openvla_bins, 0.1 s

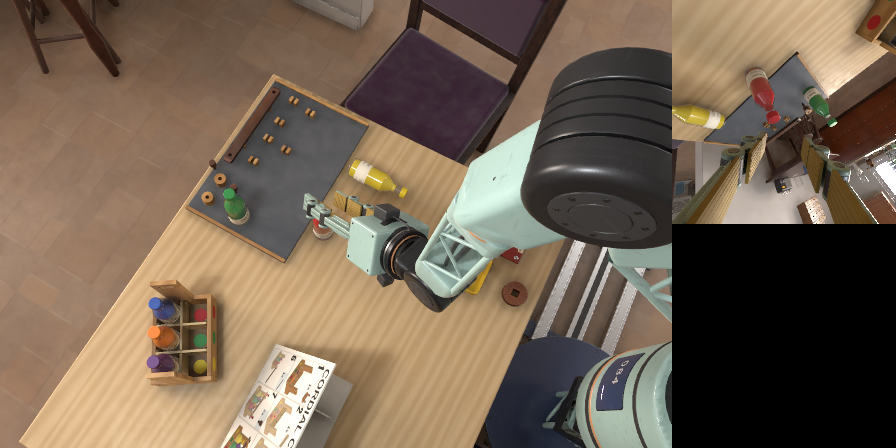R -17 -42 1138, -53 -37 76, -84 11 -54, 61. Base. Camera 1276, 0 -33 -94

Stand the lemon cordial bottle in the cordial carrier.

137 125 134 131 133 115 88 128 128 128
